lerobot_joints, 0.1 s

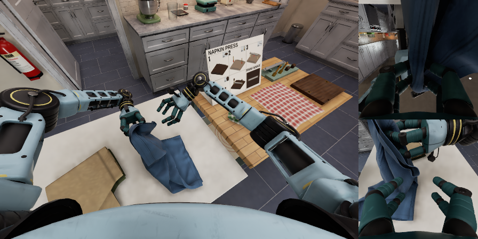R joints 57 17 -59 72 -74 79 -157, 460 69 179, -36 73 -58, 92 39 -8, 57, tips 19 -37 131, 19 36 131, -19 36 131, -19 -36 131. L joints 87 32 -129 66 -4 115 -42, 351 161 212, -87 -49 0, 49 -87 0, 0, tips 18 8 128, 19 -8 129, -19 -10 130, -19 6 128. Torso joints 711. Base. Head 0 54. Camera 128 1 621, 58 0 -81, 0 -100 0
{"right_j1.pos": 57.5, "right_j2.pos": 16.5, "right_j3.pos": -59.4, "right_j4.pos": 72.4, "right_j5.pos": -74.3, "right_j6.pos": 79.3, "right_j7.pos": -157.5, "right_grip.pos": 51, "right_thumb_x.pos": 18.7, "right_thumb_y.pos": -36.9, "right_thumb_z.pos": 130.9, "right_index_x.pos": 18.6, "right_index_y.pos": 36.4, "right_index_z.pos": 131.2, "right_middle_x.pos": -18.6, "right_middle_y.pos": 36.5, "right_middle_z.pos": 131.0, "right_ring_x.pos": -18.6, "right_ring_y.pos": -36.4, "right_ring_z.pos": 131.1, "left_j1.pos": 87.5, "left_j2.pos": 32.5, "left_j3.pos": -128.9, "left_j4.pos": 66.5, "left_j5.pos": -4.2, "left_j6.pos": 114.6, "left_j7.pos": -41.8, "left_grip.pos": 0, "left_thumb_x.pos": 18.3, "left_thumb_y.pos": 8.3, "left_thumb_z.pos": 128.1, "left_index_x.pos": 18.6, "left_index_y.pos": -8.2, "left_index_z.pos": 128.5, "left_middle_x.pos": -18.6, "left_middle_y.pos": -9.9, "left_middle_z.pos": 129.7, "left_ring_x.pos": -18.6, "left_ring_y.pos": 6.2, "left_ring_z.pos": 127.6, "t1.pos": 711.0, "forward.pos": 0.0, "left.pos": 0.0, "turn_left.pos": 0.0, "pan.pos": 0.0, "tilt.pos": 54.4}

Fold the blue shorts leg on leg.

{"right_j1.pos": 56.9, "right_j2.pos": 13.8, "right_j3.pos": -59.0, "right_j4.pos": 67.3, "right_j5.pos": -73.5, "right_j6.pos": 80.4, "right_j7.pos": -166.3, "right_grip.pos": 51, "right_thumb_x.pos": 18.7, "right_thumb_y.pos": -37.1, "right_thumb_z.pos": 130.9, "right_index_x.pos": 18.6, "right_index_y.pos": 36.8, "right_index_z.pos": 131.2, "right_middle_x.pos": -18.6, "right_middle_y.pos": 36.8, "right_middle_z.pos": 131.1, "right_ring_x.pos": -18.6, "right_ring_y.pos": -36.4, "right_ring_z.pos": 131.2, "left_j1.pos": 87.5, "left_j2.pos": 32.5, "left_j3.pos": -128.8, "left_j4.pos": 66.5, "left_j5.pos": -4.2, "left_j6.pos": 114.7, "left_j7.pos": -41.8, "left_grip.pos": 0, "left_thumb_x.pos": 18.5, "left_thumb_y.pos": -10.0, "left_thumb_z.pos": 118.2, "left_index_x.pos": 18.6, "left_index_y.pos": 21.0, "left_index_z.pos": 109.0, "left_middle_x.pos": -18.6, "left_middle_y.pos": 22.0, "left_middle_z.pos": 108.1, "left_ring_x.pos": -18.6, "left_ring_y.pos": -21.0, "left_ring_z.pos": 108.9, "t1.pos": 711.1, "forward.pos": 0.0, "left.pos": 0.1, "turn_left.pos": 0.0, "pan.pos": -0.1, "tilt.pos": 54.3}
